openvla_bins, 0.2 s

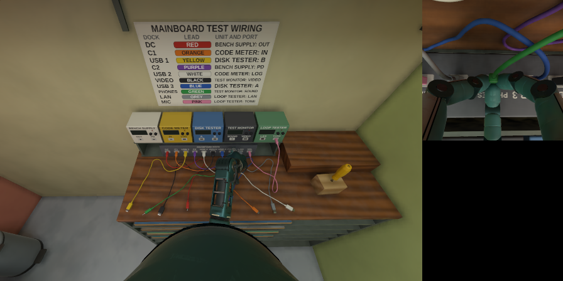R 108 72 858, -4 -24 97, -88 -44 -15, 2, tips 0 -12 151, 12 7 152, -2 1 147. Base. Head 0 50. Camera 763, 0 -64 -77

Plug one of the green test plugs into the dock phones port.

128 126 129 128 128 128 29 128 137 121 118 122 116 138 122 118 128 128 128 128 128
